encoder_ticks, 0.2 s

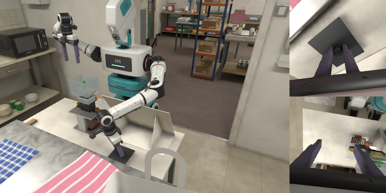R joints 151 62 -101 117 -44 114 61, 271 -279 398, 0 0 -100, -1 100 0, 90. L joints 85 26 -99 59 -87 92 3, 541 245 44, -21 12 -97, -50 -87 0, 26. Torso joints 317. Base. Camera 1167 706 810, -78 -39 -48, -45 89 0
3766,2759,893,3375,1549,3350,2746,90,3020,2340,917,2714,1060,3095,2084,26,317,0,0,2048

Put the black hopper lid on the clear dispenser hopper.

3766,2759,893,3375,1549,3350,2746,90,3037,2343,922,2721,1066,3115,2086,0,317,0,0,2048
